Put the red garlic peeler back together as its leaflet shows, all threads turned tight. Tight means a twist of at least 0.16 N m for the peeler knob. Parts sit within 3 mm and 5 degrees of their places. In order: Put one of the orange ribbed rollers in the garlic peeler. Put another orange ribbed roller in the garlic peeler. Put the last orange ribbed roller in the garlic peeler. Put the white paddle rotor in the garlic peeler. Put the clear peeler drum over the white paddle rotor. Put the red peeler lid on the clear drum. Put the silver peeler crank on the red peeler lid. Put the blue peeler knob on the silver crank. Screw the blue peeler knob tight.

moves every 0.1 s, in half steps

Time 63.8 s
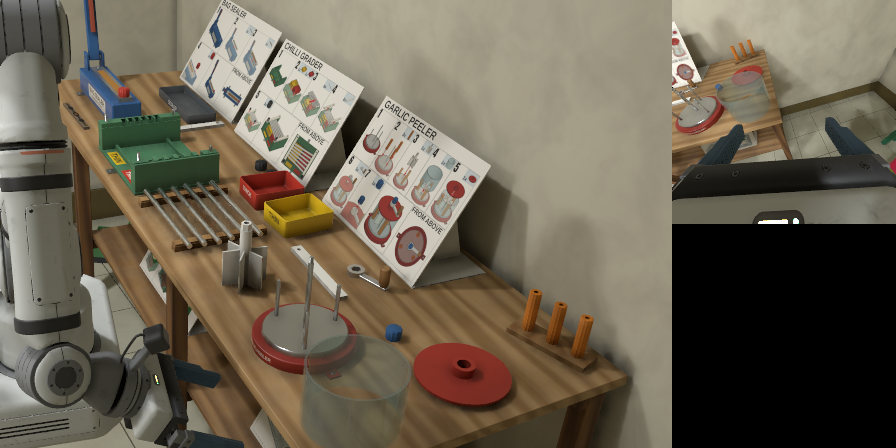C528 R479680458580549535535509407110e416571482

R500500500500500500460
R503500506498494500460
R511502513494484497460
R516502522490476497460
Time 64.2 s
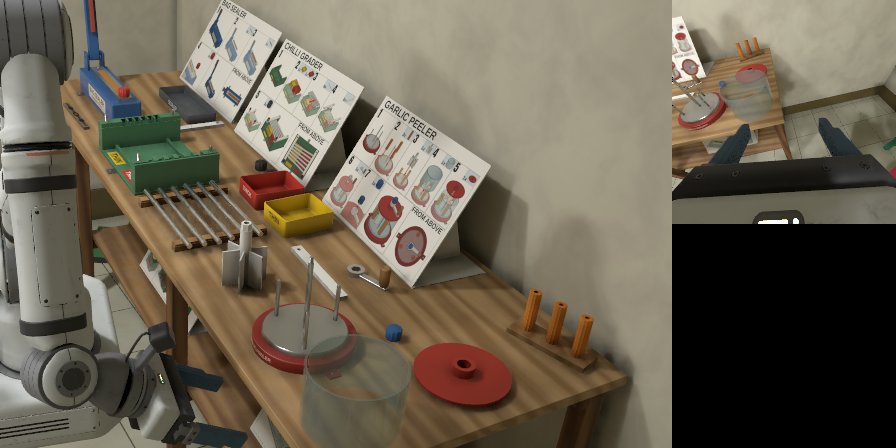C528 R481680460578549540542506410088e417572481

R520504528486468497460
R521504530486466495462
R523504530486464495500
R521502530486464495500
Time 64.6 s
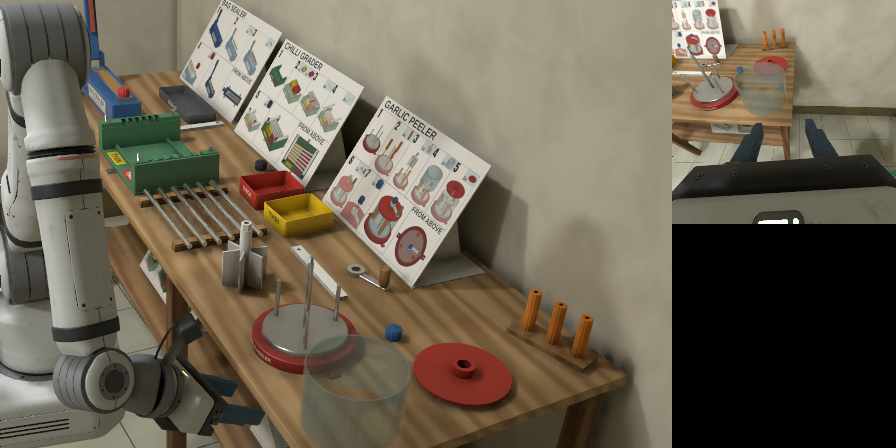C528 R485681466568551553563496423052e421573480

R519504532487464493500
R519504532487464493500
R520504528487464493500
R519504530487464493500
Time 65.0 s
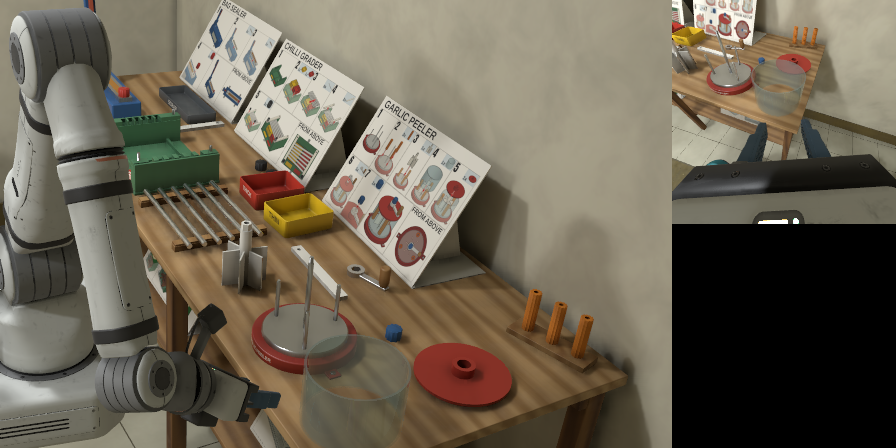C528 R489681473555554564581485443045e427574480

R520504528487464493500
R520504528487464493500
R520504528487464493500
R520506528487464493500
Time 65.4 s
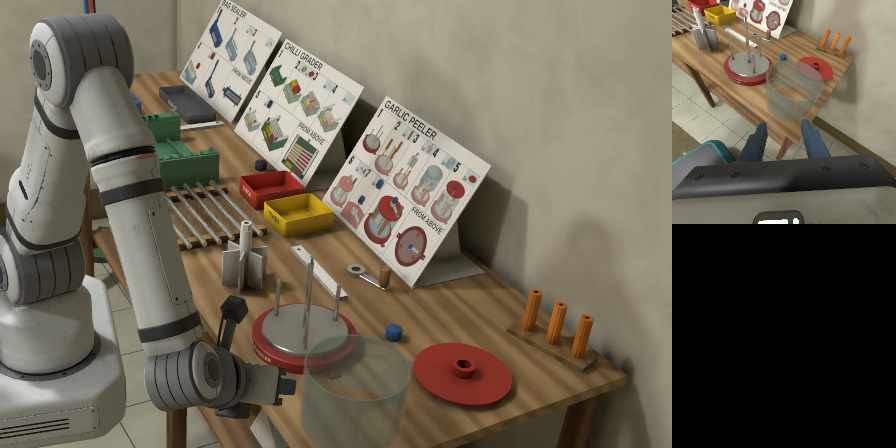C528 R493683479540559571592476468045e432575481

R520506528489464493500
R518506528489464493500
R518506528489464491500
R518506528489464491500
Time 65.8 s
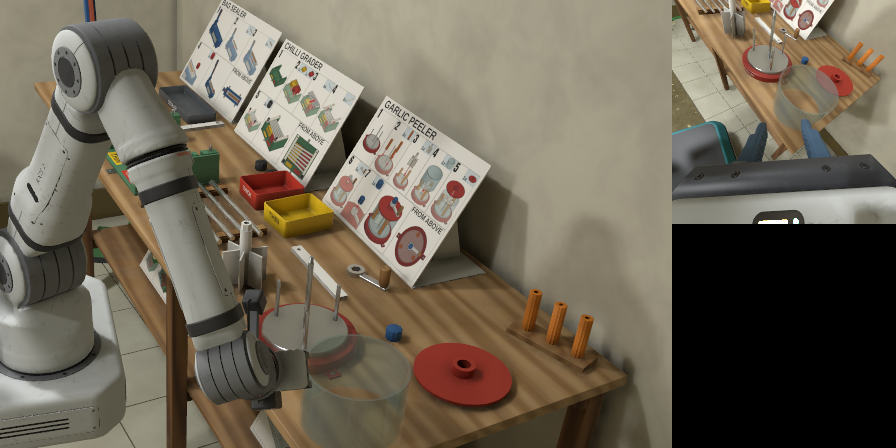C528 R497684485524563574595469495045e438577483

R520506526489464491500
R518506526489464493500
R518506526487466493500
R518506524487464491500
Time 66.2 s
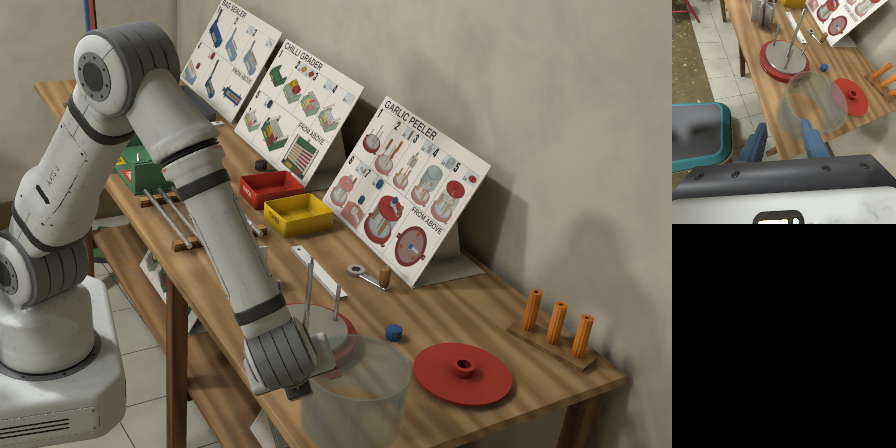C528 R501685490509569572591465522045e444578486

R518506524489464491500
R520508524489464491500
R518508526489464491500
R518506524489464491500
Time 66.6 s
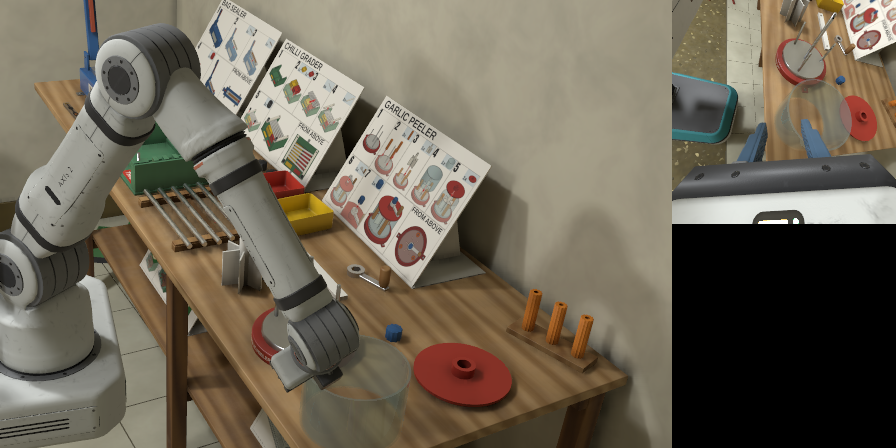C528 R505687495495575566579462548045e449580490

R518506522489464493500
R520508522489464493500
R520508524489464491500
R520508522489464491500
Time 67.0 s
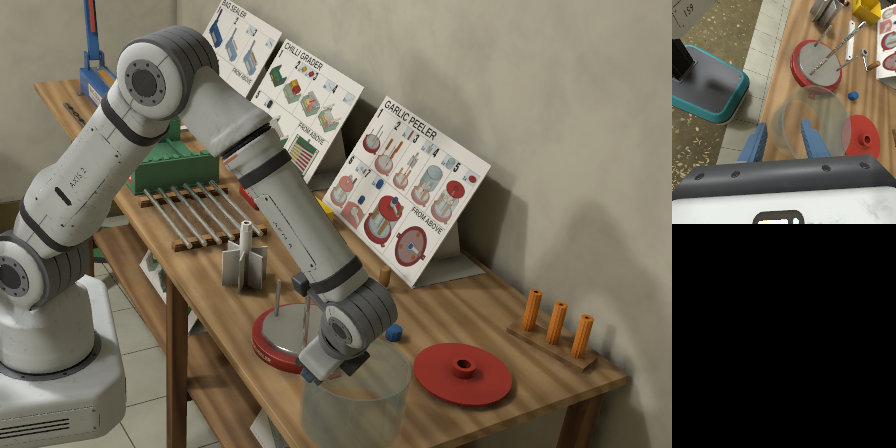C528 R509689500483581557561463570045e454581494

R520506522489464491500
R522506522489464493500
R520508522489464493500
R522508520489464491500
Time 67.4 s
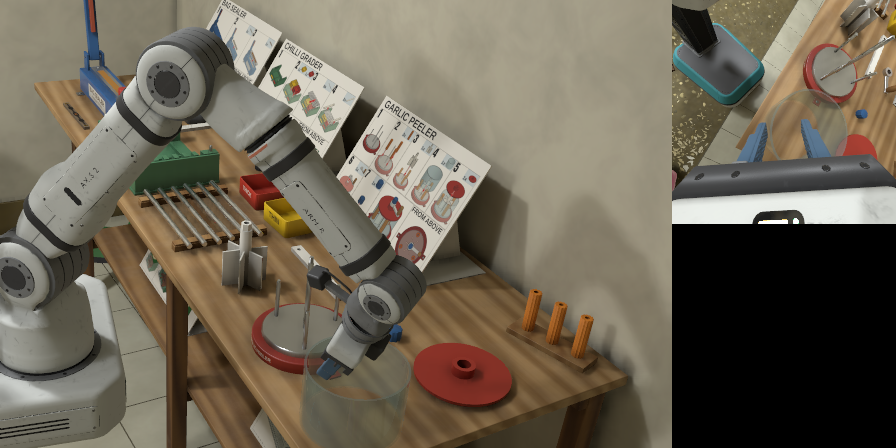C528 R514690504474586544538467586045e459583499

R524506520489464491500
R524504522489464491500
R524506522489464493500
R526506522489464493500
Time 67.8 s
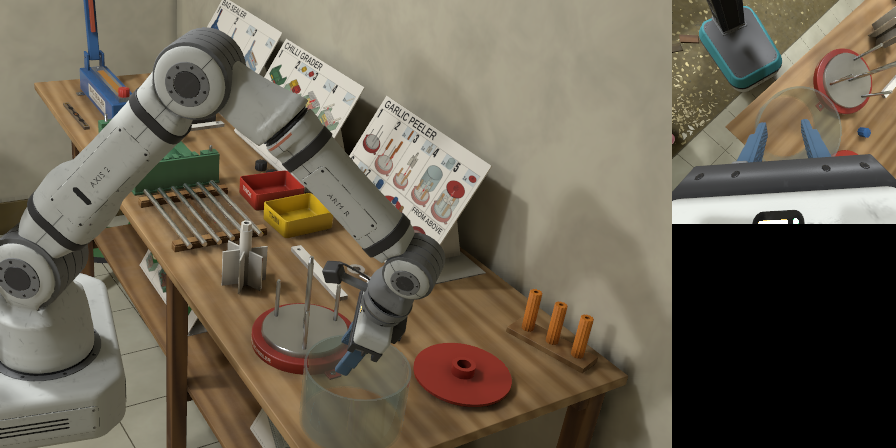C528 R519691509469591529512473596045e462584505

R528506523491464493500
R528504523491464491500
R528504523489464491500
R520502518491474493500
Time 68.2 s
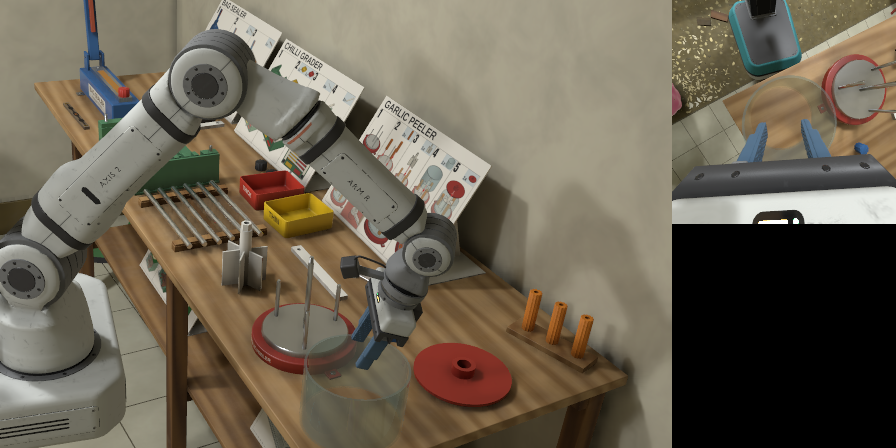C528 R525692514469594514485481597045e466586511

R509500509496488498500
hold
R498500498500500500500
R500500500
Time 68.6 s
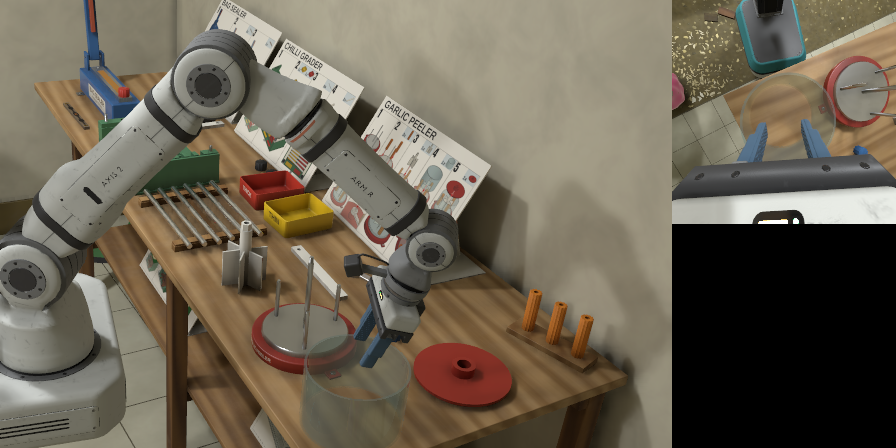C528 R526692514469594512483482597045e466587513

R507500507496490498500
R521502516492476495500
R530504527491466493500
R532504527489464493500
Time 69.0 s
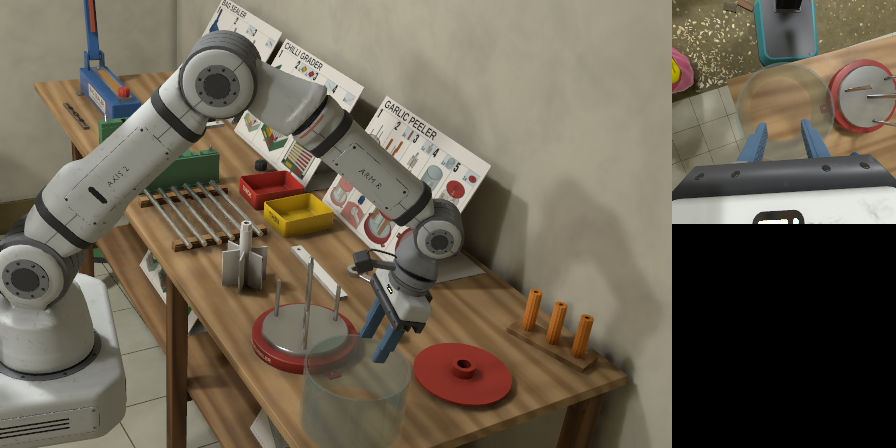C528 R530693518471596502465488593045e468588516

R532504527489464493500
R531502529489464493500
R533502529489462493500
R533502529489462493500
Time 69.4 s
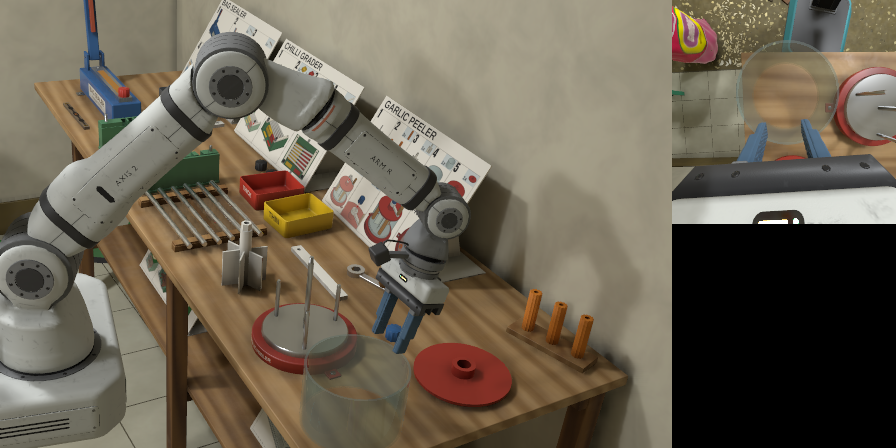C528 R537693524477596487441498581045e470590523

R533504531489464493500
R535504533489464493500
R535502533489464493500
R535502533489464493500
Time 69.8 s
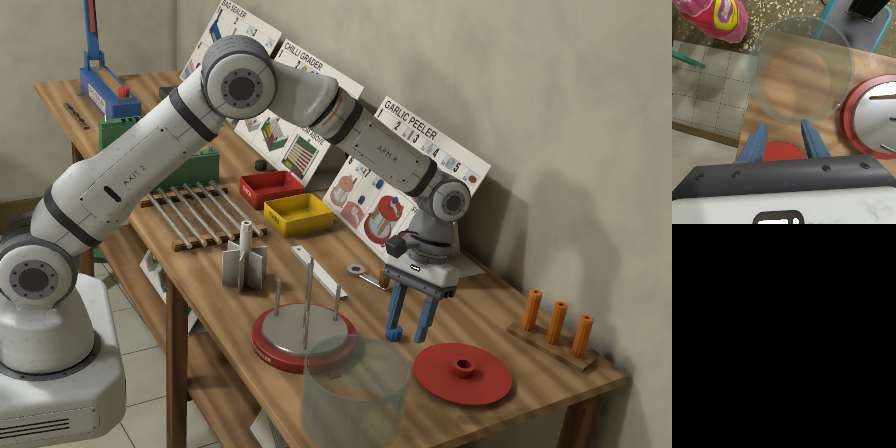C528 R544694531487596474422507563045e472593530

R535502533488464495500
R537502534488464495500
R537502534487462493500
R537500535487462493500
